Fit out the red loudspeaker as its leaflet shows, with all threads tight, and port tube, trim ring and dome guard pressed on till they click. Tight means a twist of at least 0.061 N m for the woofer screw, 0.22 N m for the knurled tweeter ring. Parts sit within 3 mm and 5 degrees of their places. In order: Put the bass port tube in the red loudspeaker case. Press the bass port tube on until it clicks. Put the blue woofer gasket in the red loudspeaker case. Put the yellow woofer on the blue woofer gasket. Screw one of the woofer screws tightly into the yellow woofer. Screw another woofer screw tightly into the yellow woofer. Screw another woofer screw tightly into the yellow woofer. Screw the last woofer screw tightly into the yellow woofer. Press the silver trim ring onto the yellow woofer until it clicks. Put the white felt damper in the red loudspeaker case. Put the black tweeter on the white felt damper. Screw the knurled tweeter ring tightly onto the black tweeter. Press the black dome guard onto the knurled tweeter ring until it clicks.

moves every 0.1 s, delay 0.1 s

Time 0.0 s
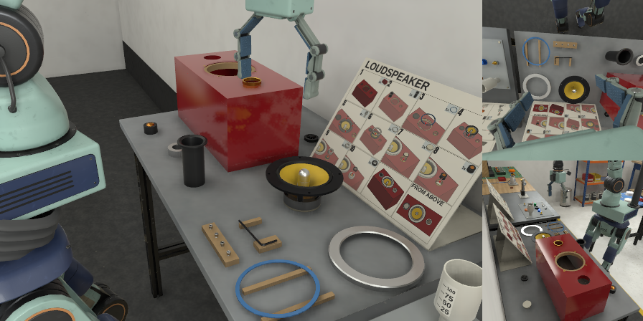C528 R515560431499600500430499572138e440448413

hold
B500501499
B502504497
B503509494
B505514491
B506518488
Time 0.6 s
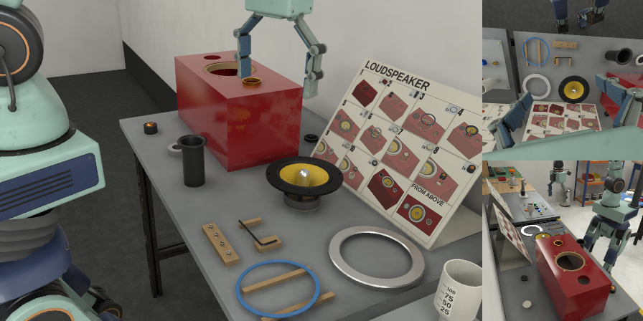C528 R514560431499600500431499572138e439448415

B508521486
B509525484
B510528481
B511531479
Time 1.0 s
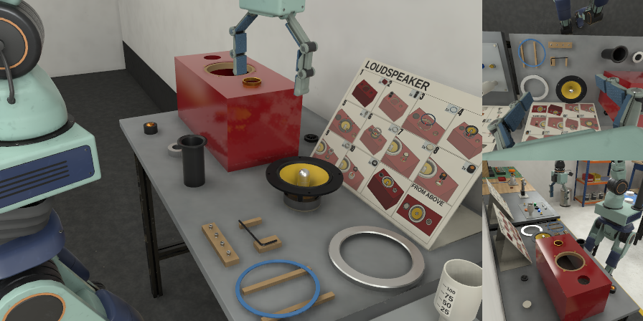C528 R512560436499600500434499575138e436448422

B513533478
B513535477
B514536475
B514537474
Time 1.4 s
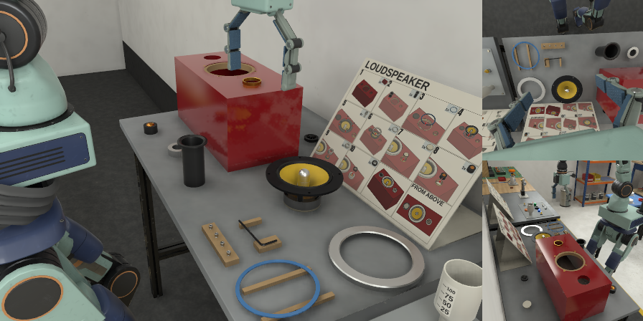C528 R508560443499600500439499579138e432448434

B514538474
B514538475
B514537475
B514536476
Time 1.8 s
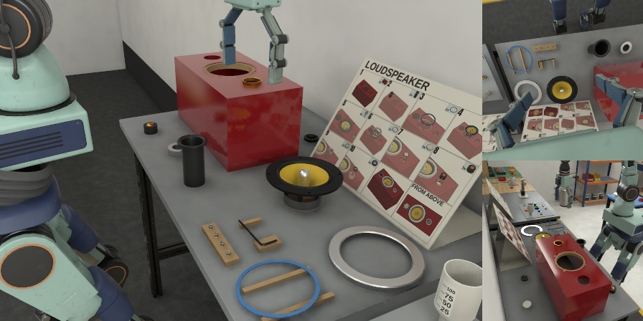C528 R504560452499600500446499584138e427448449

B513534477
B512531479
B511529480
B509526483
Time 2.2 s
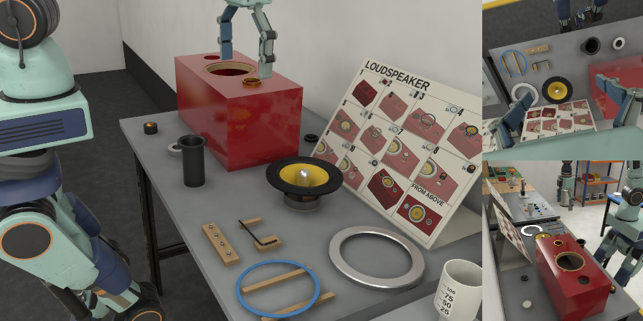C528 R502560460499600500452499587138e425448462

B508523485
B507519487
B505515489
B504510493
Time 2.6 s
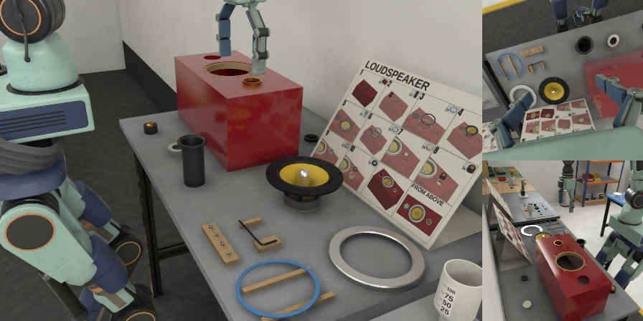C528 R500560466499600500456499590138e423448472

B502506496
hold
hold
hold
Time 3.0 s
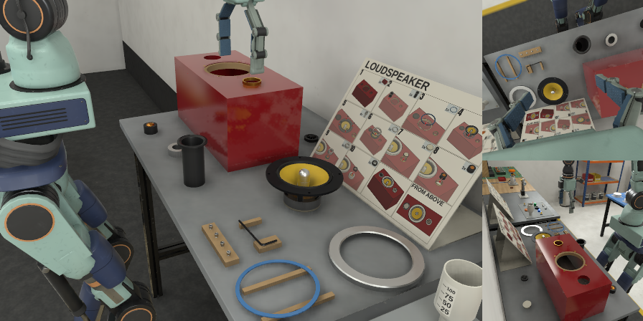C528 R500560467499600500457499590138e423448474

hold
hold
R494507503500500500460
R488516507500500500460
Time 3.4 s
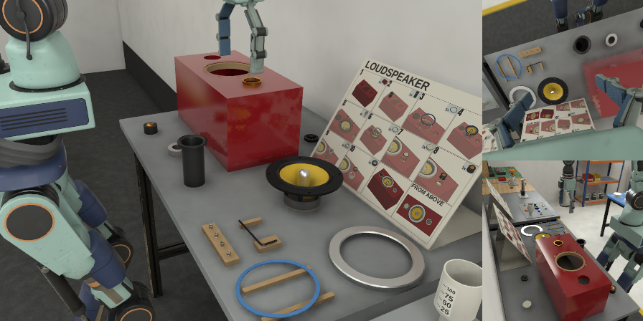C528 R499560467499600500457499590138e423448474

R480526512500500500460
R474535516500499500463
R470540517
R469541517
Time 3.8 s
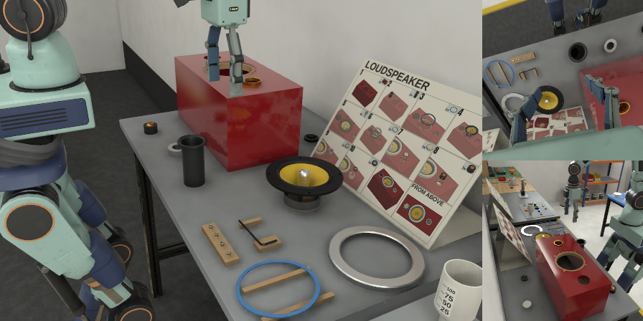C528 R490573473499600500456499590095e422448475

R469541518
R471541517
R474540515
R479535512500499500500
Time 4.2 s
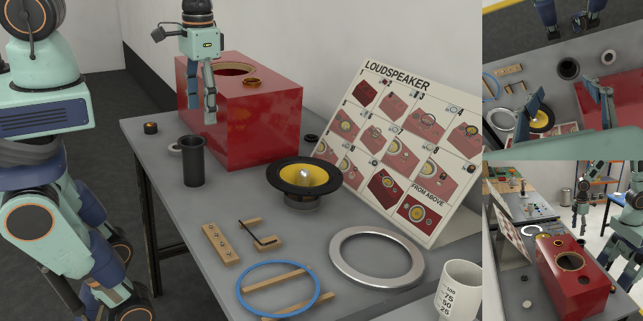C528 R477591480499600500456500590092e426449477

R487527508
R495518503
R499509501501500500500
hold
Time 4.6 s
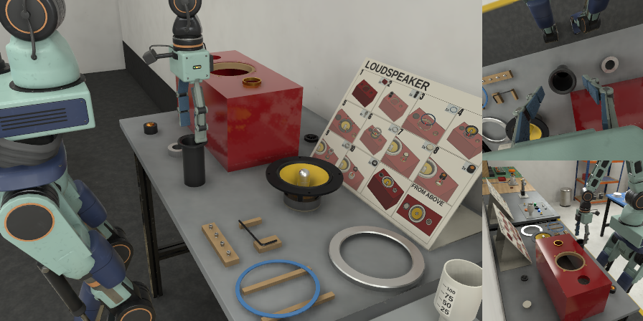C528 R472602483499600500456500590092e434452480

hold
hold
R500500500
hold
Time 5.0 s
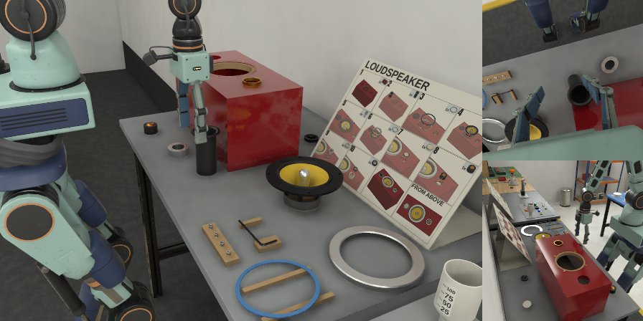C528 R472602483499600500456499590092e435452480

hold
R504498508
R509496518500501500500
R513495527
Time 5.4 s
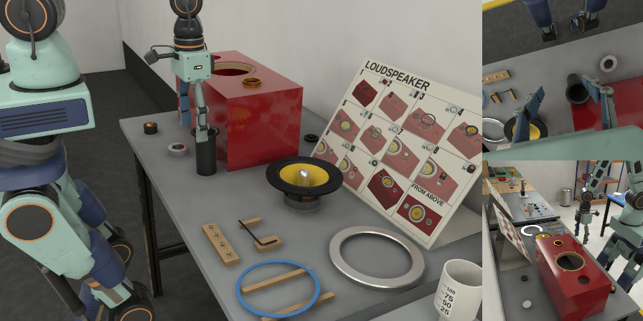C528 R473601485499600501456499590092e435452480

R514495531500501500500
R511500523500501500500
R505505511
R502505503
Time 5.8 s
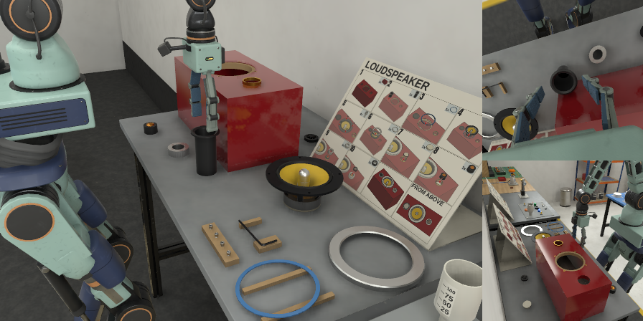C528 R478600496499600500457500590092e436453486

R500502501
hold
hold
R500505499
R500509499
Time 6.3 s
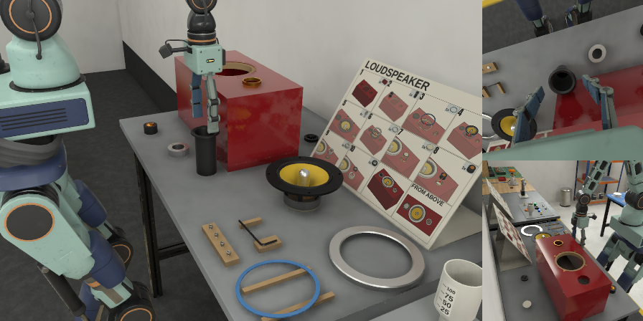C528 R478601496499600500457500590092e438454486

R500509500
R500507501
R500506500
R500505500
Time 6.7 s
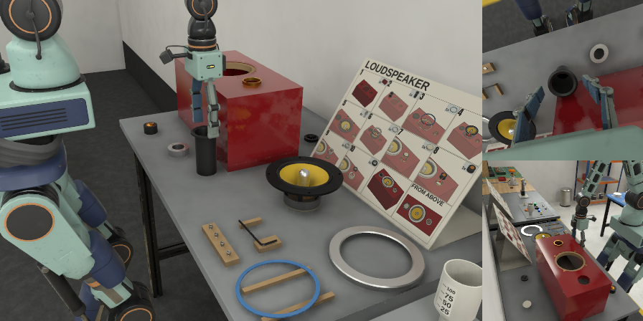C528 R478605496499600500457499590092e441456487

R500503500
hold
hold
R500500500500501500460
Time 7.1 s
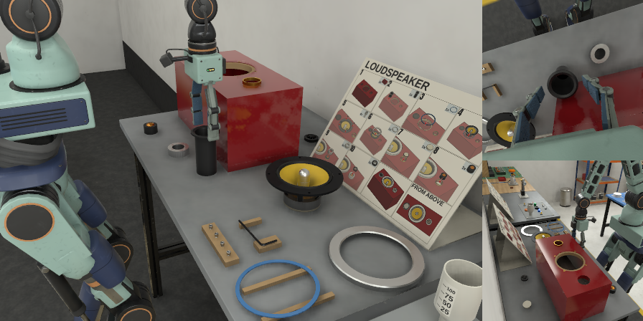C528 R478606496499600500457499590092e442457487

R500500500500501500460
R500500500500500500460
R500500500500500500460
R500500500500500500490
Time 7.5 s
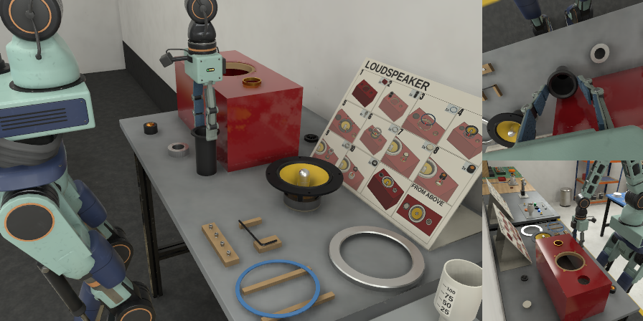C528 R478606496499600500458499591070e442457487

R500500500500500500490
R500500500500500500490
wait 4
R500490500
R500477500
R500462500
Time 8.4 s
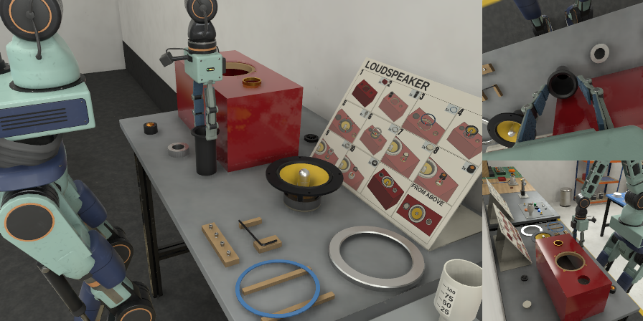C528 R479605496499600500458499591070e441456487

R500452500
R500446501
R500445501
R500444503
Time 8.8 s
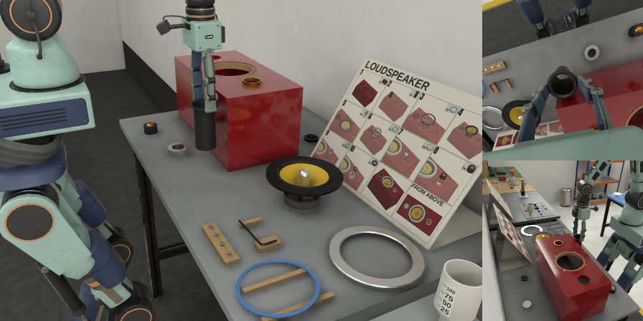C528 R478585496500600500458500591070e423448482

R500444505
R500444509
R500446514
R500450523
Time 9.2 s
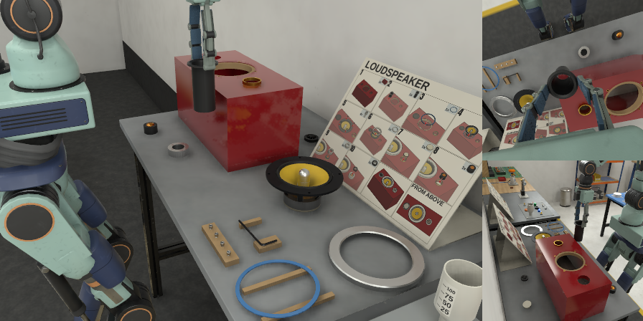C528 R478561498500600500458500591070e407445477

R501455531500500501500
R501464541
R501474549
R500483555
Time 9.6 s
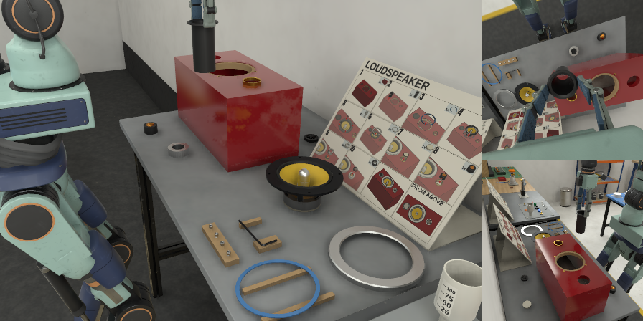C528 R478542511499600500458500591070e403445476

R500491557
R500497556
R500501556
R500504557
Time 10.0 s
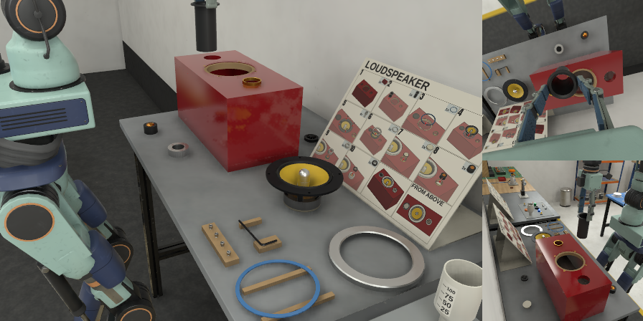C528 R478537534499600499458500591070e412446483

R500506556
R500508556
R500510556
R500513556
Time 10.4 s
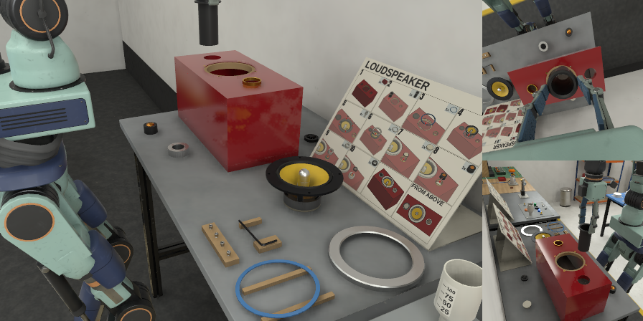C528 R478539559499600499458500591070e423450495

R500516554
R500519547
R500521539
R501520523
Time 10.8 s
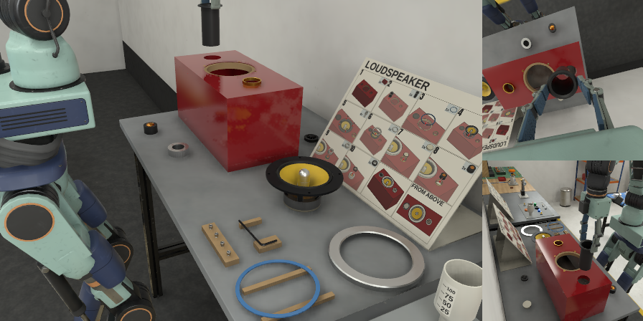C528 R478545581498600499458501591070e432459510

R501518508
R501510500
hold
R500500499
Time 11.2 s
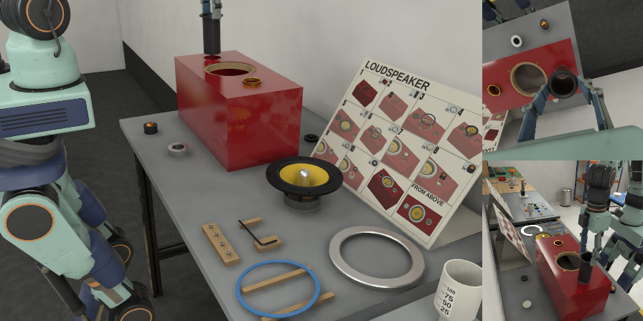C528 R478553587499600500458500591070e435462515

hold
R500501500
R500506500
R500511499499500500500
R500511499
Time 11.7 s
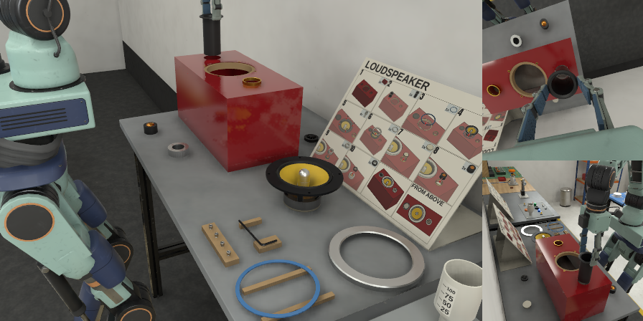C528 R478554587499600500458500591070e435462515

R500509499
hold
R500501500
hold
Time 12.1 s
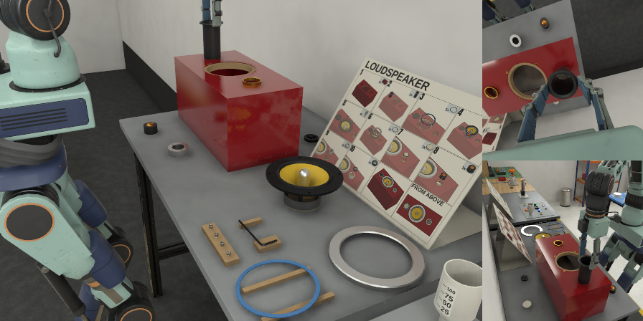C528 R478558587499600499458500591070e435463515

hold
R500502500
R500506500
R500518500
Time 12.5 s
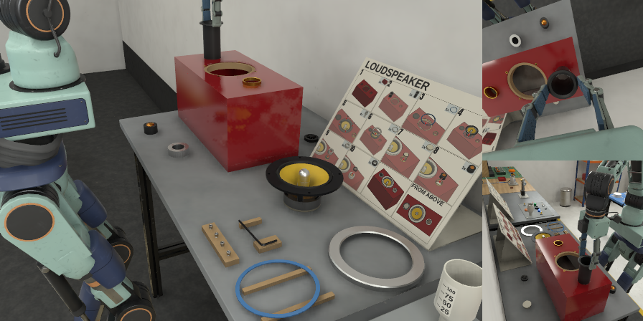C528 R478558587499600499458500591070e435463515

R500530500
R500536500
R500537500
R500536500
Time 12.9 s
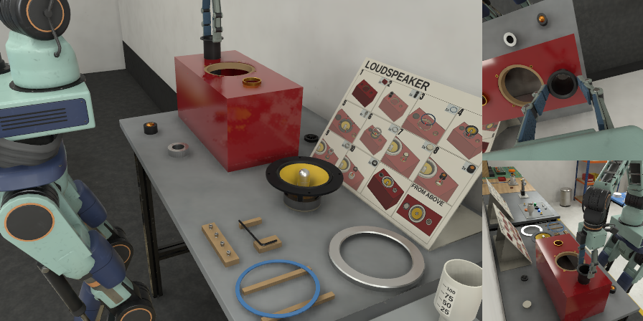C528 R478571587499600499458501591070e437466518

R500534500
R500523499
R500511499
hold
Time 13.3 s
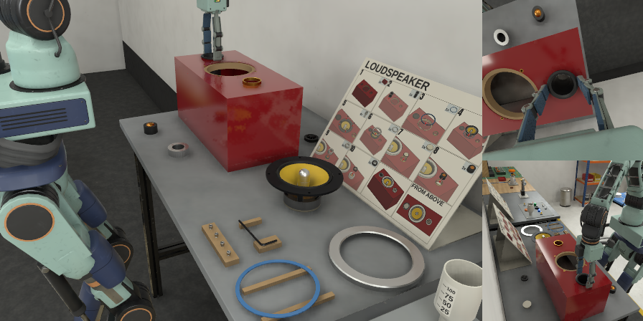C528 R478583587499600499458500591070e440470521

R500503500
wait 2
R500503500499500500514
R500503500499500500509
hold
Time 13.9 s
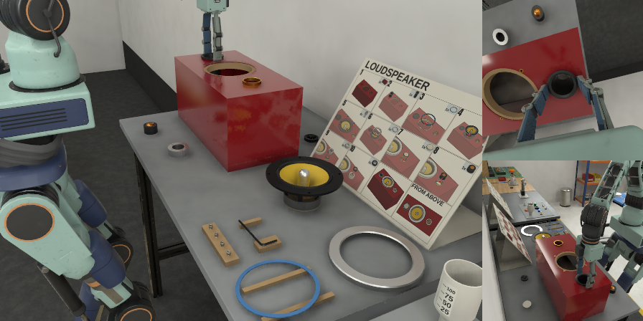C528 R478583587499600500458500591071e440470521

hold
R501500499
R500498499
R500497499500500500460
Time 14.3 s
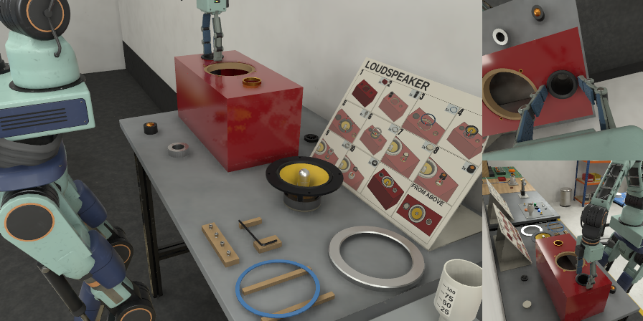C528 R478583587499600499458500591079e440470522

R500498500500500500460
R500499500500500500460
R500500500500500500490
R500501500500500500490
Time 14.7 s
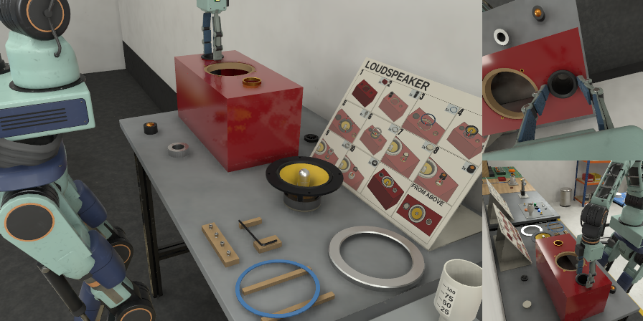C528 R478583587499600499458500591070e440470521

R500503500500500500490
R500504500
hold
hold
